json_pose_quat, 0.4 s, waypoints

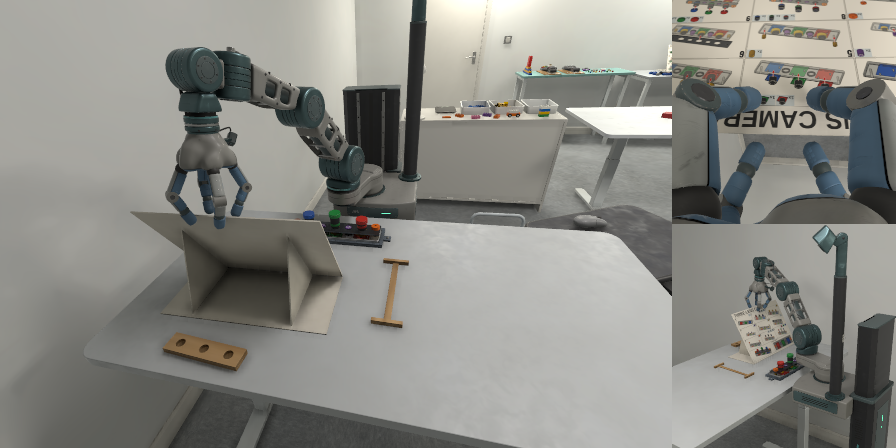R 673 -205 268, 16 -5 -99, 69 72 7, 66, tips 0 -42 157, 42 0 158, 0 43 158, -43 0 157. Base. Camera 1165 189 568, -82 -23 -52, -23 97 -7
{"arm": {"position": [0.673, -0.205, 0.268], "rotation": [0.085, 0.377, 0.922, 0.006], "gripper": 0.066, "thumb": [0.000, -0.042, 0.157], "index": [0.042, 0.000, 0.158], "middle": [0.000, 0.043, 0.158], "ring": [-0.043, 0.000, 0.157]}, "base": [0.000, 0.000, 0.000]}

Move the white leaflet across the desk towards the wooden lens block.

{"arm": {"position": [0.681, -0.205, 0.302], "rotation": [0.137, 0.370, 0.919, 0.007]}}
